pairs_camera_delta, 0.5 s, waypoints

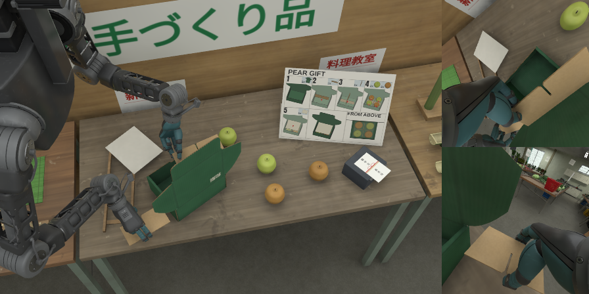R -277 279 1605, 17 44 88, 51 72 -47, 70, tips 15 5 124, 24 92 125, 6 88 125, -10 43 55. L -150 31 1593, 23 97 2, 49 -10 -87, 0, tips 15 -37 124, 24 -50 125, 6 -51 124, -10 -43 55. Base. Camera 2349, -4 -57 -82

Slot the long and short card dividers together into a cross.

R: position x=+29 y=+16 z=+1 rotation rx=-0.6 ry=+3.4 rz=+9.2 grip=-15 thumb thumb_x=+1 thumb_y=+12 thumb_z=+0 index index_x=-1 index_y=-9 index_z=+1 middle middle_x=+0 middle_y=-3 middle_z=+0 ring ring_x=+0 ring_y=-1 ring_z=+1 | L: position x=+0 y=+0 z=+0 thumb thumb_x=+2 thumb_y=-11 thumb_z=-4 index index_x=-1 index_y=+4 index_z=-1 middle middle_x=+0 middle_y=+3 middle_z=-1 ring ring_x=+0 ring_y=+0 ring_z=+0 | base forward=+0 left=+0 turn_left=+0.0
